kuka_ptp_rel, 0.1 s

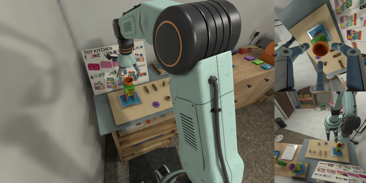R joints 8 17 85 1 68 64, 501 -70 210, 2 -1 -100, 31 -95 1, 69, tips 0 -42 146, 37 21 147, -36 21 147. Torso joints 235. Camera 42 166 634, 58 -38 -72, -55 -84 0

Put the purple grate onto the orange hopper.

PTP_REL {A1 0.42, A2 -1.20, A3 0.32, A4 -0.14, A5 0.39, A6 0.15}
GRIP(52.9)
SET_thumb({thumb_x 0.0, thumb_y 12.6, thumb_z 0.0})
SET_index({index_x -11.1, index_y -6.7, index_z -0.1})
SET_middle({middle_x 10.7, middle_y -5.9, middle_z -0.7})
